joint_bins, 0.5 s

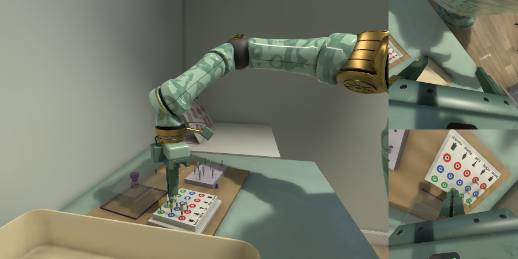R joints -51 110 41 105 116 -78 52, 455 -422 67, 0 0 -100, 0 100 0, 4. L joints 134 13 -81 119 -89 107 -106, 285 1 319, 0 0 -100, 0 100 0, 110. Torso joints 252. Base. Camera 611 65 335, -39 -89 -24, -92 40 0

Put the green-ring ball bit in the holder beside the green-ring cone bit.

128 128 128 128 128 129 127 40 128 128 128 128 128 128 128 255 128 128 128 128
